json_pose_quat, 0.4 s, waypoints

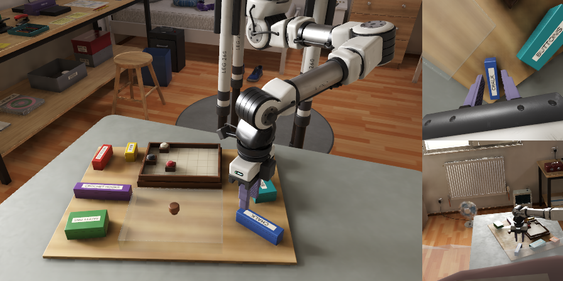R 767 40 83, 1 0 -100, -94 34 -1, 33. Base. Camera 1329 92 613, -80 -20 -56, -24 97 1
{"arm": {"position": [0.767, 0.040, 0.083], "rotation": [0.003, -0.574, 0.819, -0.004], "gripper": 0.033}, "base": [0.000, 0.000, 0.000]}

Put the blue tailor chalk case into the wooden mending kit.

{"arm": {"position": [0.789, 0.070, 0.067], "rotation": [0.005, -0.530, 0.848, 0.002], "gripper": 0.043}}
